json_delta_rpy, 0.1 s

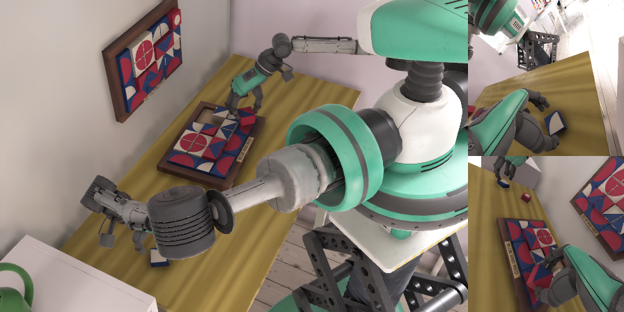R 513 76 92, -1 -1 -100, 26 97 -1, 39, tips 15 18 124, 24 72 125, 6 72 125, -10 41 57, -21 41 52. L 249 489 46, 0 0 -100, 43 90 0, 57, tips 15 -11 125, 24 -82 125, 6 -83 126, -10 -40 66, -21 -39 60. Base. Camera -404 698 1045, 59 -37 -72, -53 -85 1

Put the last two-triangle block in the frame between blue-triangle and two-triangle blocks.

{"right": {"position": {"x": 15.7, "y": 14.1, "z": -0.7}, "rotation": {"roll": 0.0, "pitch": 0.0, "yaw": -7.4}, "grip": 0.25}, "left": {"grip": 0.60}}
